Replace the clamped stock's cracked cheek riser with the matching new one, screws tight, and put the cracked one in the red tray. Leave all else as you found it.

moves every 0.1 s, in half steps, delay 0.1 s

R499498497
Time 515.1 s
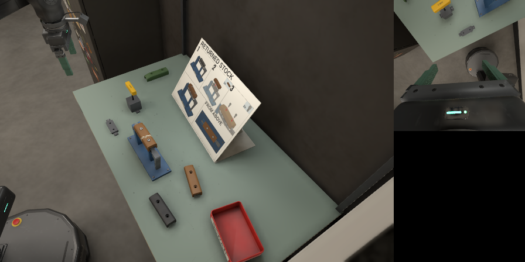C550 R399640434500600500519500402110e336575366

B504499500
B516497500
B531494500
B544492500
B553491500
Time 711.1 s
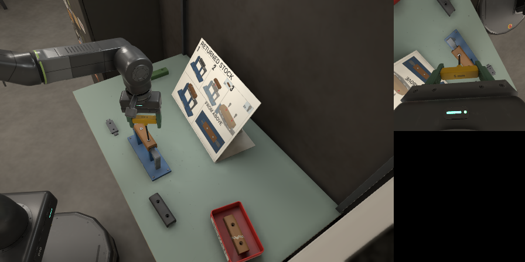C550 R466661383500600500401500512075e386572345

R499502497498612499500
R499502497500570500500
hold
hold
hold
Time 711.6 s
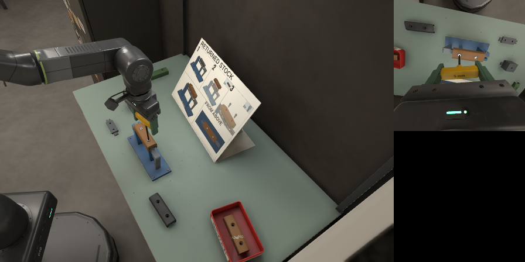C550 R466661383500600500427499569075e387572345

R498492499498496499500
R498482499498482499500
R498482499500444500500
R497492498500406500500
R497498498500388500500
R498498499500384500500
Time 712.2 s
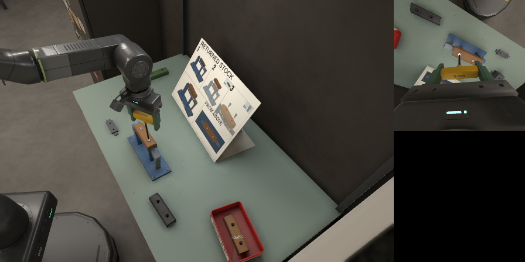C550 R466658383500600500406500535075e386572345

R498498499502384501500
R498500499502384501500
R497500498500384500500
R497498498500386500500
R497498498500386500500
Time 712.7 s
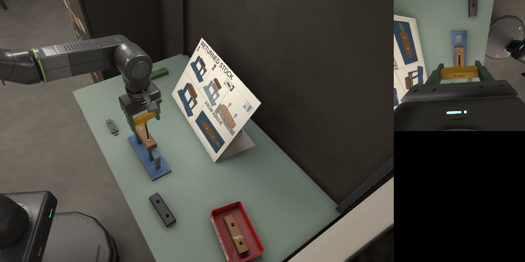C550 R466658383500600500426500433075e386572345

R499500497500384500500
R499500497500384500500
R499498497500384500500
R498498496500384500500
R497498498500384500500
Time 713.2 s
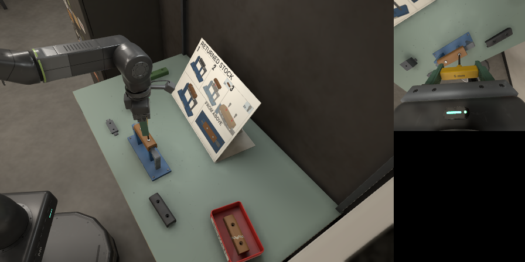C550 R466659383500600500525500403075e386572345

R497500498500384500500
R499500497500384500500
R499498497500384500500
R499498497500384500500
R498498499501384498500
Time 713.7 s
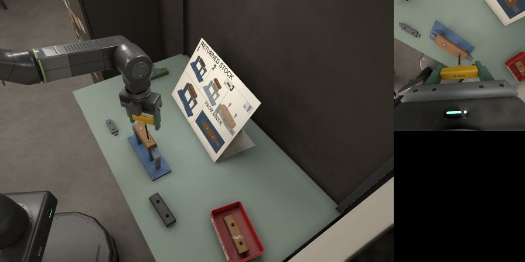C550 R466659383500600500597500477075e386572345

R498500499501384498500
R498500499500384500500
R499498497500384500500
R499498497500384500500
R498498499500392500500
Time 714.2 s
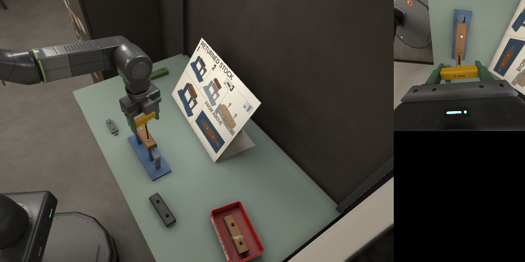C550 R466659383500600500565500576075e386572345

R498500499500434500500
R498498499500476500500
hold
hold
R498506499
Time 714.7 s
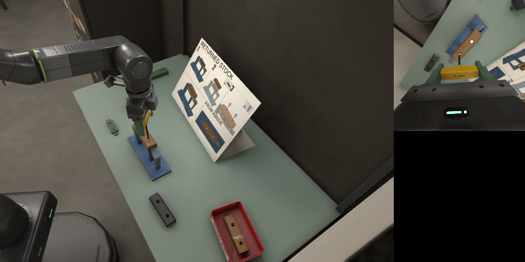C550 R466659383500600500518500598075e386572345

R498514499500508500500
R498510499500548500500
R498502496501592498500
R497502498501614498500
R498502499500618500500
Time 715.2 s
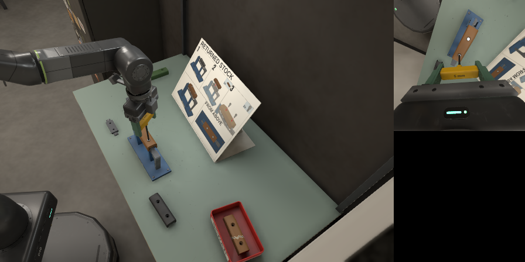C550 R466661383500600500551500586075e386572345

R498502499501618503500
R498502499502618501500
R497502498500618500500
R498502499500620500500
R498502499500620500500
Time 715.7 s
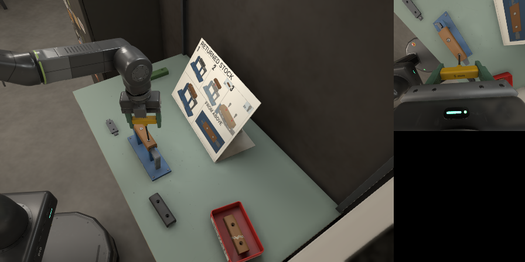C550 R466661383500600500600500494075e386572345

R498502499500618500500
R498502499500618500500
R498502499500618500500
R498502499500618500500
R498502499501618498500
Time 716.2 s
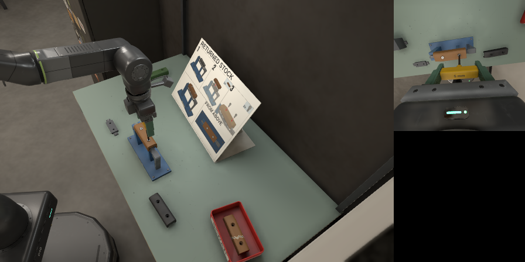C550 R466661383500600500539500408075e386572345

R498502499501618498500
R498502499500620500500
R500502500502620501500
R498502499500618500500
R498502499500618500500
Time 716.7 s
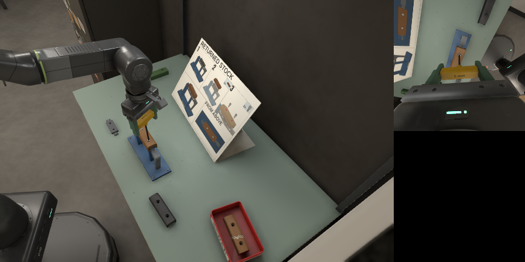C550 R466661383500600500435500424075e386572346

R499502497501618498500
R499502497501618498500
R499502497500618500500
R499502497500620500500
R499502497500612500500
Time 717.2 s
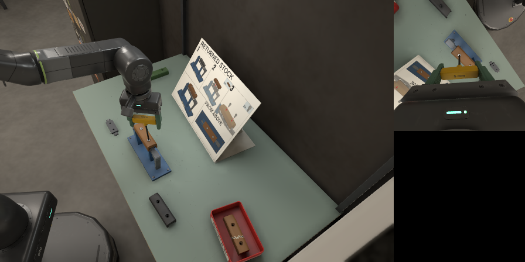C550 R466661383500600500403500522075e387572346

R499502497500570500500
hold
hold
hold
R498492499500496500500
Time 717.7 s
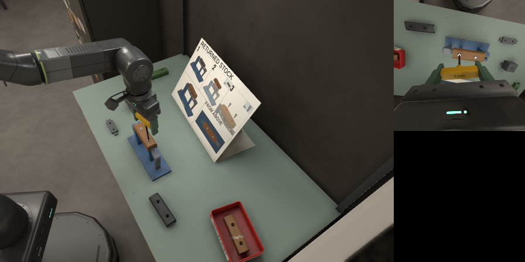C550 R466661383500600500427500569075e387572345

R498482499500482500500
R497482498500444500500
R497492498500406500500
R498498499500388500500
R498498499500384500500
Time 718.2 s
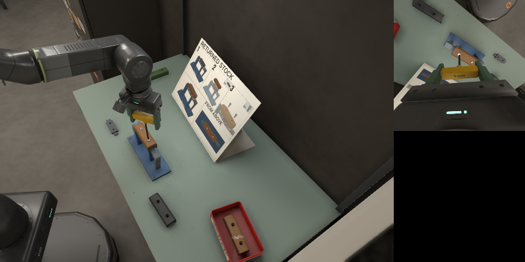C550 R466658383500600500403500524075e386572345

R498498499500384500500
R497498498500386500500
R497500498502386501500
R498500496502384501500
R499500497500384500500
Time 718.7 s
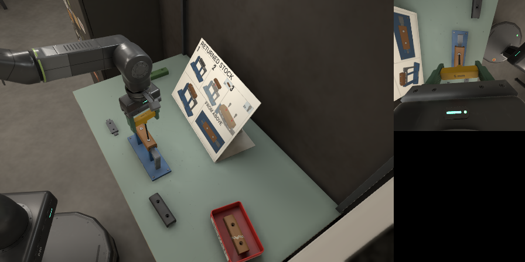C550 R466659383500600500433500426075e386572345

R498498499500384500500
R497498498500384500500
R498498496500384500500
R499500497500384500500
R499500497500384500500
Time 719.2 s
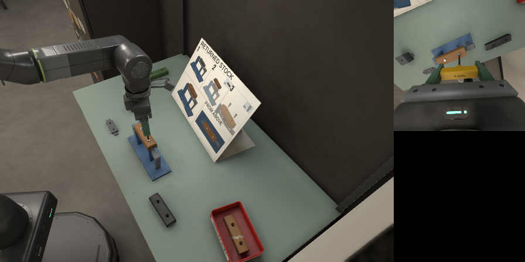C550 R466659383500600500535500406075e386572345

R498500499500384500500
R497498498500384500500
R499498497500384500500
R499498497500384500500
R499500497500384500500
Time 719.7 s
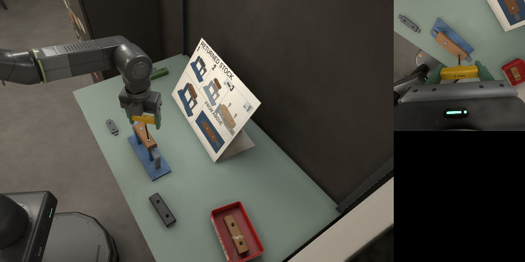C550 R466659383500600500599500488075e386572345

R498500499500384500500
R498498499502384501500
R498498499502384501500
R499498497501386498500
R499498497501392498500
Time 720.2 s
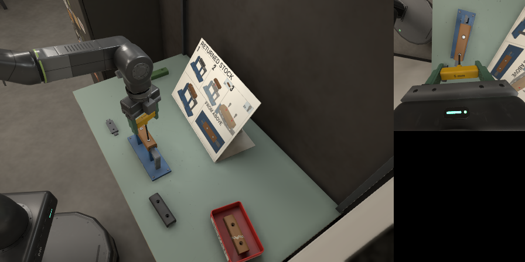C550 R466659383499600500556500583075e386572345

R498498499500432500500
R498500499500476500500
hold
hold
R497504498
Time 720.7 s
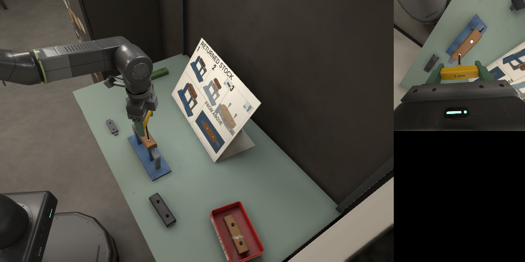C550 R466659383500600500519500598075e386572345

R498512499500508500500
R498510499500548500500
R497502498500592500500
R497502498500614500500
R497502498500618500500
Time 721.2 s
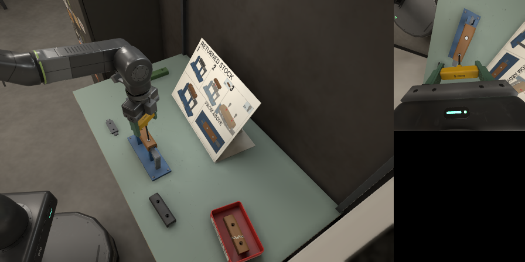C550 R466661383501600500560500580075e386572345

R498502499502618501500
R498502499502618501500
R498502499501618503500
R498502499500618500500
R498502499500618500500
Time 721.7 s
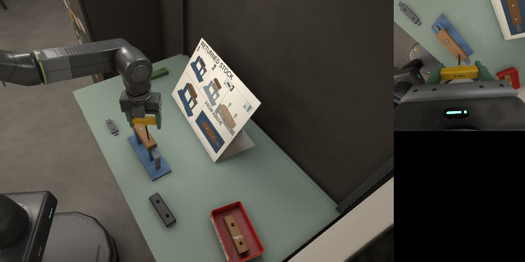C550 R466661383500600500598500483075e386572345

R498502499500620500500
R498502499500620500500
R498502499500618500500
R498502499500618500500
R498502499500618500500
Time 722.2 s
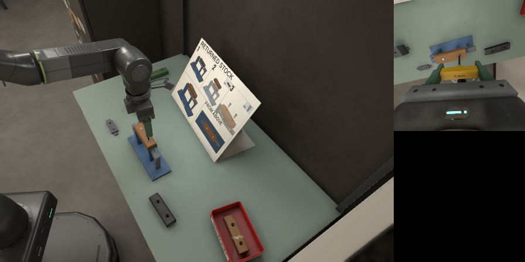C550 R466661383500600500529500404075e386572345

R498502499500618500500
R498502499500618500500
R498502499500618500500
R498502499500618500500
R499502497501620498500
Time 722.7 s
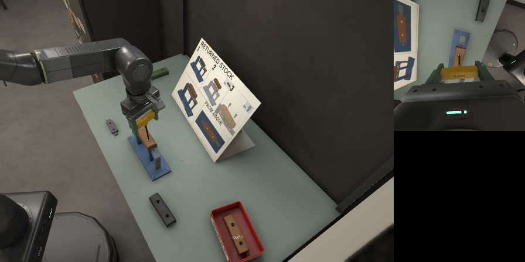C550 R466661383500600500428500431075e387572346

R499502497501620498500
R499502497500618500500
R499502497500618500500
R499502497500620500500
R499502497500612500500
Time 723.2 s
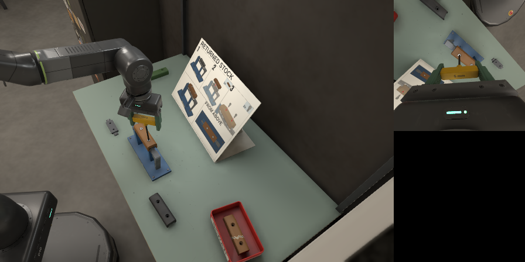C550 R466661383500600500405500532075e387572345

R498502499499572502500
R498502499497530501500
hold
hold
R498500499500488500500
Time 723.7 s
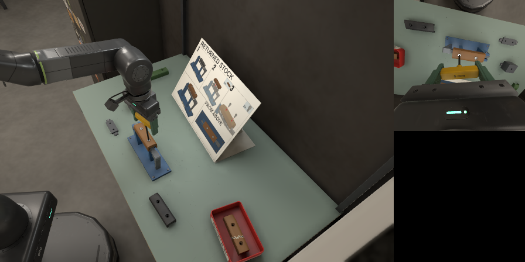C550 R466661383500600500426500567075e386572345

R498498499500474500500
R498488499500478500500
R499476502500486500500
R499470525500470500500
R500472554500444500500
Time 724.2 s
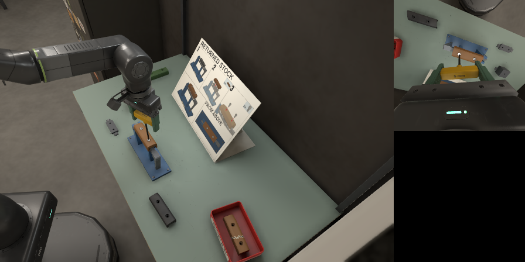C550 R466658384500600500415500553075e386572345

R497484585500418500500
R494496606500402500500
R485506617500396500500
R478512618502394501500
R467518611502394501500
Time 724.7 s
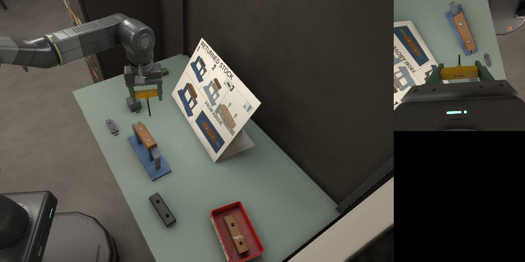C550 R464656410500600499404500473075e390577357

R459522606502394501500
R450526601503394499500
R444532597503394499500
R435538592500394500500
R430544584500394500500
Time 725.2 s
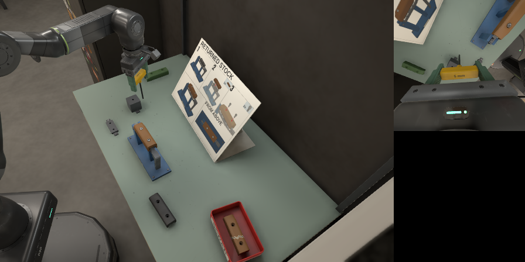C550 R452664439500600500472500404075e389585373

R432554573502396501500
R439560559502402501500
R459560536502430501500
R482550515502460501500
R496528502500482500500
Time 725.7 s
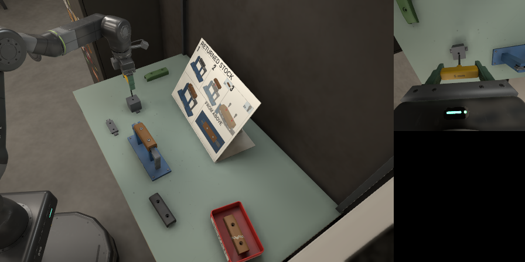C550 R437680455500600500550500414075e384591385

hold
hold
hold
hold
R499502497
R499506497
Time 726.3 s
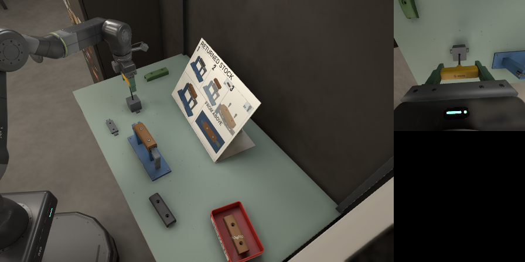C550 R437682455500600500554500416075e384592386

R499510497
R498510499
hold
hold
hold
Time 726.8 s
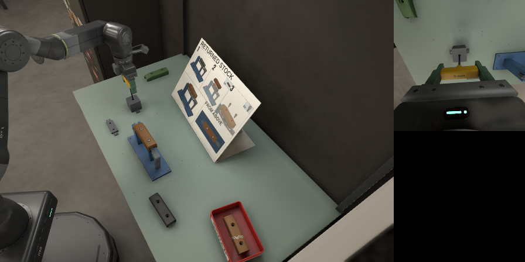C550 R437684455500600499554500416075e385593387

R499498497
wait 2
R498498496
hold
R499498497
hold
R499500497
R498516499
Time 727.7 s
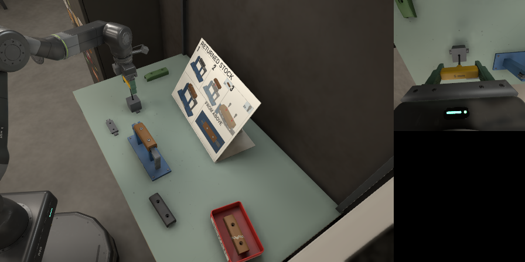C550 R437685455500600499554500416075e385593386

R498532499
R498540499
R499536497
R499524497
R499512497
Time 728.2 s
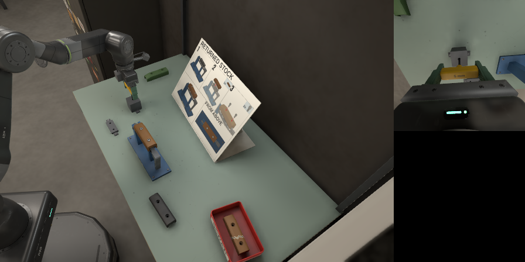C550 R437693455500600499554499416075e386595389

hold
R498500499
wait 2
R499500497503500499535
hold
R499500497500500500500
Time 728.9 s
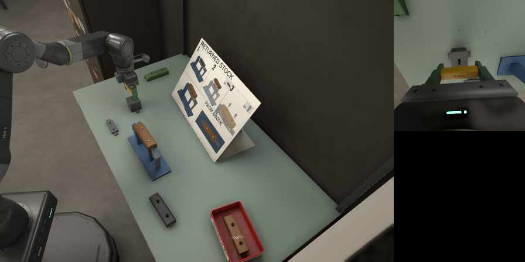C550 R437694455500600500554500416075e386595389

hold
hold
hold
R498484499
R498462499
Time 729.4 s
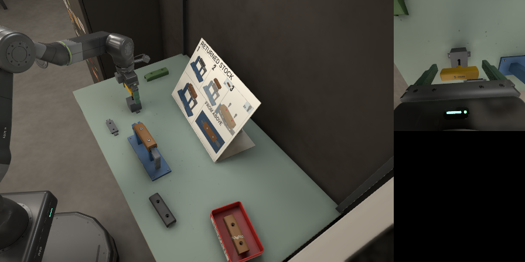C550 R437694455500600500554500416110e386596389

R497438498
R499424497
R499414497
R499414497
R498422499
